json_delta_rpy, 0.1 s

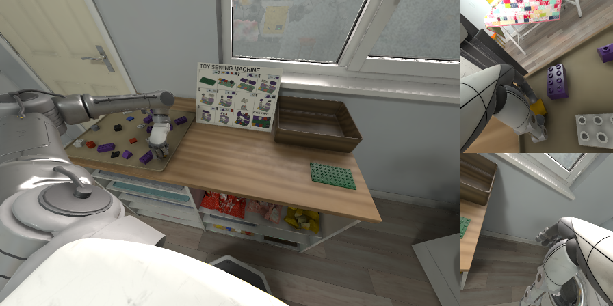R 463 -470 248, 0 0 -100, 97 -26 0, 104, tips 9 -10 133, 25 112 135, 7 113 135, -11 113 131. L 425 499 9, 0 0 -100, 94 35 0, 13, tips 16 -30 122, 18 -71 123, 7 -47 75, -11 -44 66. Base. Head 24 48. Camera 125 32 534, 61 27 -74, 41 -91 0

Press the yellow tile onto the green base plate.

{"left": {"grip": 0.00}}
